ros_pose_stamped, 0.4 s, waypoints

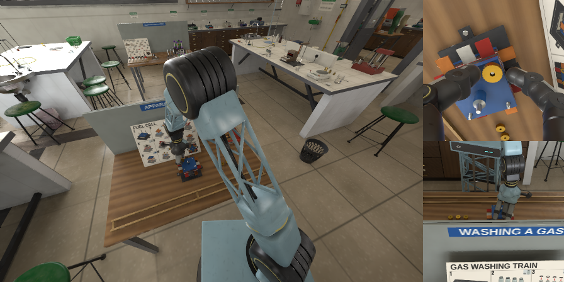R 576 376 893, 1 0 -100, 99 -11 1, 31, tips 0 -28 176, 30 125 157, 0 26 178, -30 125 157. Camera 21 201 1644, 69 -2 -73, -3 -100 0
pose: {position: {x: 0.5759, y: 0.3761, z: 0.8934}, orientation: {x: 0.744, y: 0.668, z: 0.004, w: 0.001}}
gripper: {position: 0.0311}
thumb: {thumb_x: 0.0000, thumb_y: -0.0283, thumb_z: 0.1757}
index: {index_x: 0.0303, index_y: 0.1247, index_z: 0.1570}
middle: {middle_x: 0.0000, middle_y: 0.0261, middle_z: 0.1782}
ring: {ring_x: -0.0303, ring_y: 0.1249, ring_z: 0.1565}

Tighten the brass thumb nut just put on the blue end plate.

pose: {position: {x: 0.5756, y: 0.3774, z: 0.8943}, orientation: {x: 0.497, y: 0.868, z: 0.004, w: 0.001}}
gripper: {position: 0.0194}
thumb: {thumb_x: 0.0000, thumb_y: -0.0220, thumb_z: 0.1757}
index: {index_x: 0.0303, index_y: 0.1252, index_z: 0.1569}
middle: {middle_x: 0.0000, middle_y: 0.0195, middle_z: 0.1782}
ring: {ring_x: -0.0303, ring_y: 0.1247, ring_z: 0.1564}
